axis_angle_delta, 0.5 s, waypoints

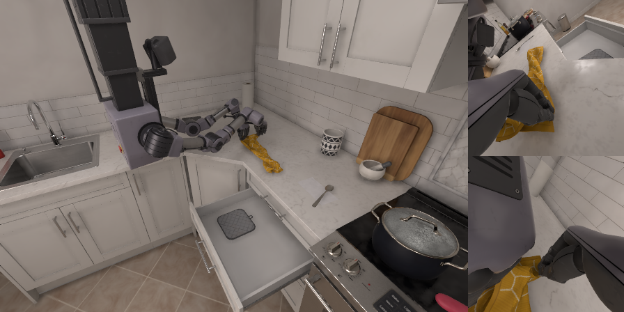R 756 -21 362, 16 12 -98, 78 59 20, 0, tips 14 41 125, 20 48 125, 5 49 126, -11 47 122, -28 48 109. L 633 16 349, 0 0 -100, 0 100 0, 0, tips 14 -40 126, 20 -48 125, 5 -51 127, -11 -47 122, -28 -48 109. Base. Camera -161 -1057 1052, 48 70 -53, 82 -58 -3

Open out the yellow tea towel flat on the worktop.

right position: -0.5 -0.1 -1.9; rotation: -0.61 0.78 0.16 2.5; thumb: 0.2 0.5 -0.3; index: 0.1 0.4 0.0; middle: 0.0 0.4 -0.2; ring: -0.1 1.0 0.1; little: -0.2 1.0 0.1
left position: 0.0 0.0 0.0; thumb: 0.2 -1.4 -0.4; index: 0.0 0.6 -0.2; middle: 0.0 0.7 -0.3; ring: 0.0 0.0 0.0; little: 0.0 -0.1 0.0
base: 0.0 0.0 0.0
